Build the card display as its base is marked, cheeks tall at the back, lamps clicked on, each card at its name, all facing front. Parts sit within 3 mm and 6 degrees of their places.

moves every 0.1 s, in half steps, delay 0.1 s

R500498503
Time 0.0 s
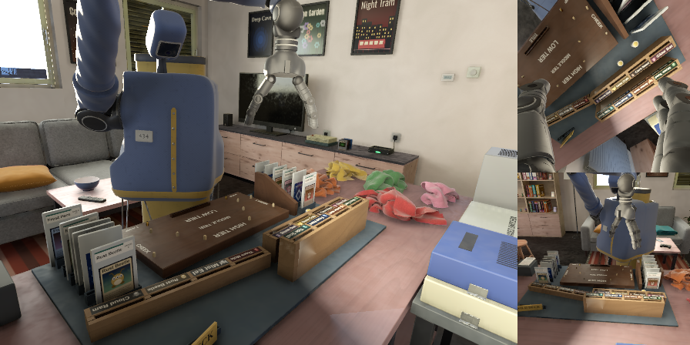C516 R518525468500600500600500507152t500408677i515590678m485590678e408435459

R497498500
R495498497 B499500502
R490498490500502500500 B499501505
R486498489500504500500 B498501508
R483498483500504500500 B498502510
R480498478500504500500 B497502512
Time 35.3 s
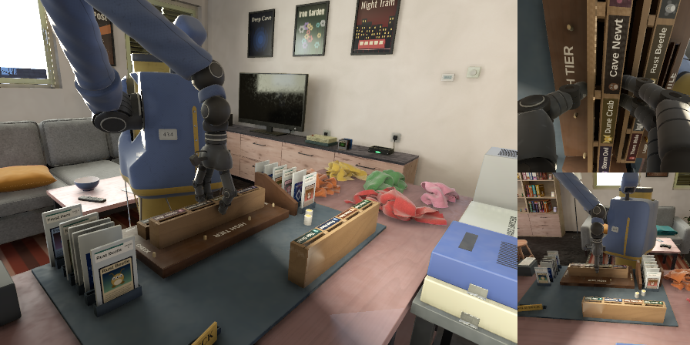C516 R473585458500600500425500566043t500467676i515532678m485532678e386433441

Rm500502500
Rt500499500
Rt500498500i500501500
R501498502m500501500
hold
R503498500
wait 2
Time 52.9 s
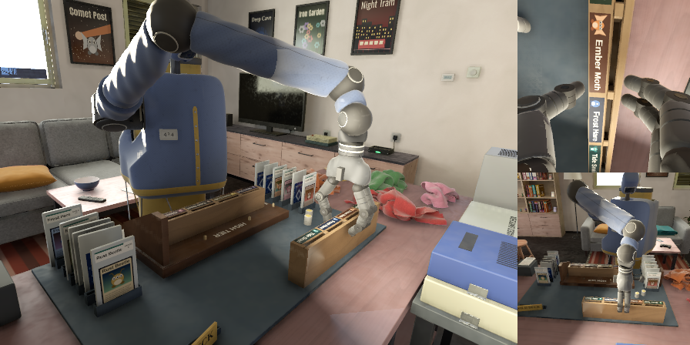C516 R559585435500600500574500433056t500460677i515539678m485539678e451470444

Rt500505500i500496500m500496500
Rt500512500i500488500m500488500
Rt500512500i500488500
Rt500504499i500497500m500498500
R498498501500500500500t500512495i500491497m500491497
Rt500526489i500481493m500481493
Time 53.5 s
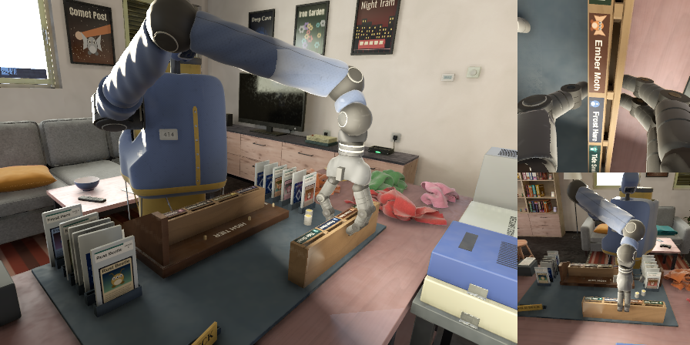C516 R559585435500600500574500433040t500469676i515532678m485532678e450470444

Rt500534485i500473490m500473491
Rm500475491
Rt500534485i500473491m500473491
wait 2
R500474503
R495450504
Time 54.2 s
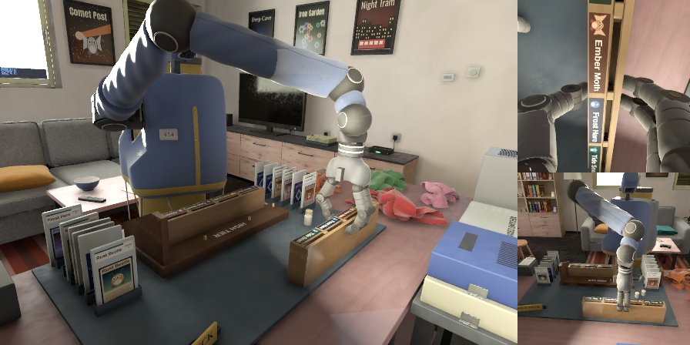C516 R559584435500600500574500433037t500471676i515530678m485530677e450470444

R475420507
R449400510e448440499
R417410516e418438481
R390438520e397450465
R377464523e387464455
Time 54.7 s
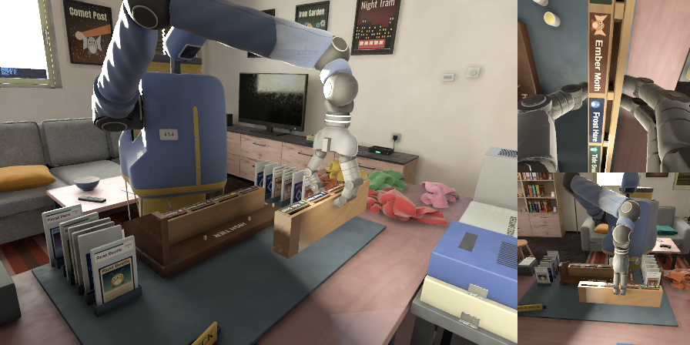C516 R543566438501600499574499433037t500471676i515531678m485531677e433456441

R374472522501498502500e386470458
R374476525e387474463
R374474525e387476468
R374474525501500502500e386478474
R376476525e387482478
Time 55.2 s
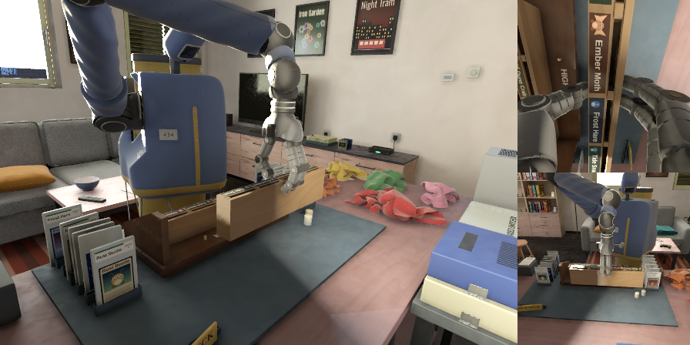C516 R510561443502600499575498433037t500471676i515531678m485531677e402449432

R379486526e391492480
R390502523501498502500e404502480
R419534517e436520475
R452556511e472532471
R479558506e498534476
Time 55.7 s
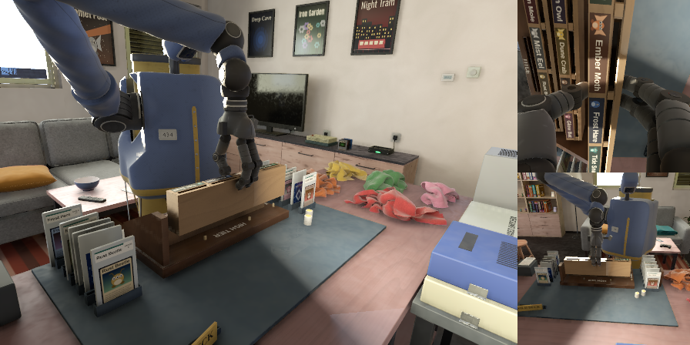C516 R486566447502600499575498434037t500471676i515531678m485531677e381451426

R494540505e505524483
R499514506e502512493
Re500506497
R500492503
hold
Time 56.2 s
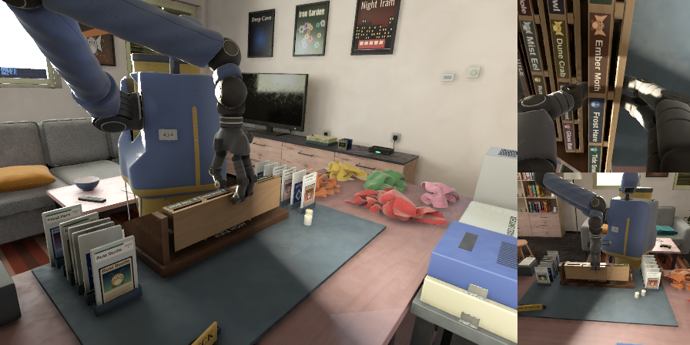C516 R485572448501600499575498434037t500471676i515531678m485531677e382454424

hold
Ri500472490
R503492503
R505492503
hold
hold
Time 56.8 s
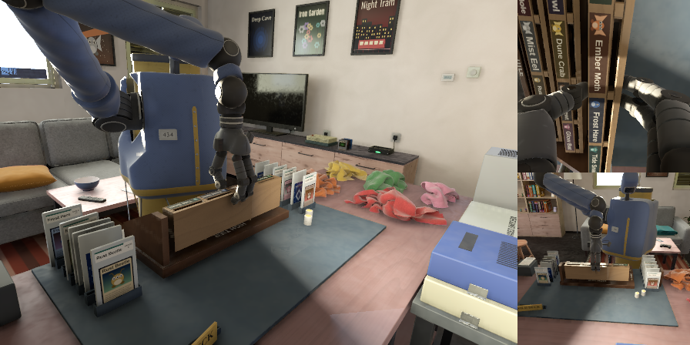C516 R486573448501600499575499434037t500471676i515531678m485531677e383454424

R500492503
hold
R500494503
R500500500
R500504500497500500500
R500504500
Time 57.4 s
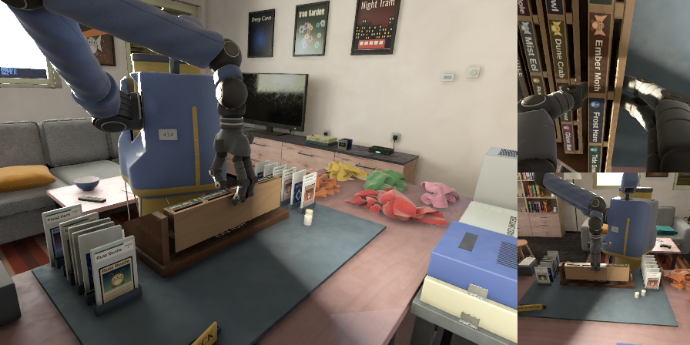C516 R485574447501600499575498434037t500471676i515531678m485531677e383455423

R500504503
R500504503e502506496
R500506503e503506497
R500506503e502506496
R500506503e502508496
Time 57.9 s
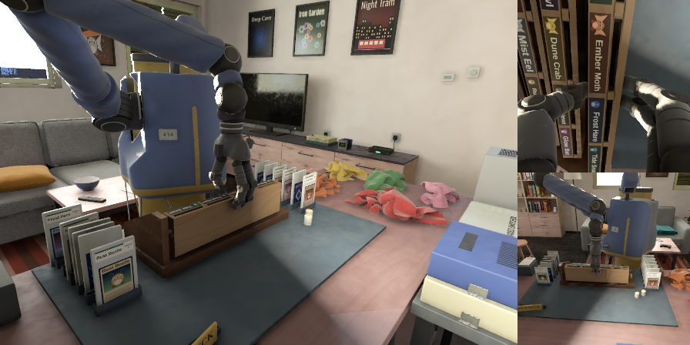C516 R485577447501600498575498434037t500471676i515531678m485531677e384456423

Re500506497
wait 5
R500494503
hold
hold
R500500503t500521493i500482495m500483495
Rt500504499i500497499m500497499
R500498503t500499500i500501500m500501500
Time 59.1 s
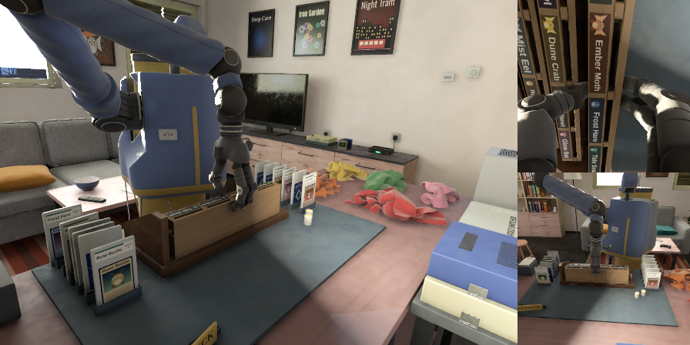C516 R485578447502600498575498434038t500470676i515531678m485531678e384457422

Rt500497500i500502500m500502500
Rt500496500i500503500m500503500
hold
hold
Rt500498500
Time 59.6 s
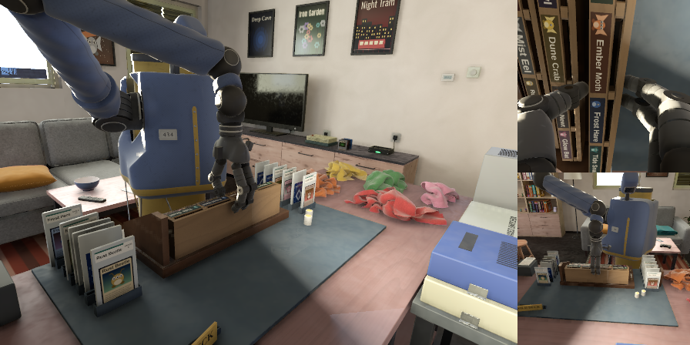C516 R485578447502600498575498434047t500465676i515535678m485535678e384457422

Rt500498500
Rt500498501
Rt500498501
R500498503
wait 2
R500476503t500498500
R500450503t500503500i500496500m500497500e486474514
R500424497t500512500i500488500m500489500e479460525
R500416484e475458526
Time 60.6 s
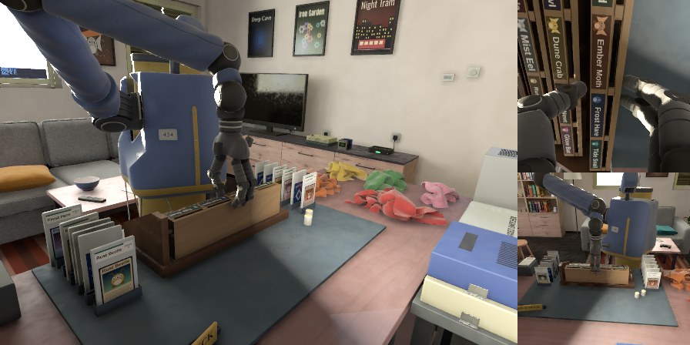C516 R485572447502600498575498434047t500465677i515534678m485534678e381452425

R498428447500498500500t500512500i500488500m500489500e470474517
R497452410501496502500t500505500i500495500m500490500e473490504
R493486380501494502500t500505500i500495500m500496500e479508494
R492508370500492500500t500504500i500496500m500496500e489518486
R493520367498492501500t500504499i500497499e496524483
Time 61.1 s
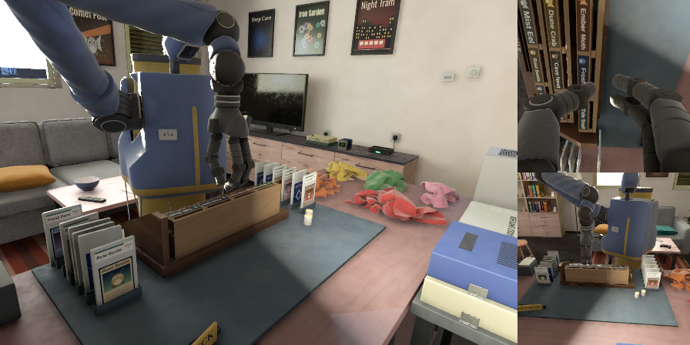C516 R483560427501600500577499436019t500479677i515521678m485520678e375450426

R491520368497492500500t500514494i500489496m500489496e505524483
R491520368497494500500t500504499i500497499m500498499e510524484
R490520367497494500500t500510496i500492497m500493497e516524485
R493520367497492500500t500493503i500504502m500504502e526526484
R493520367497492500500t500493503i500504502e534528485
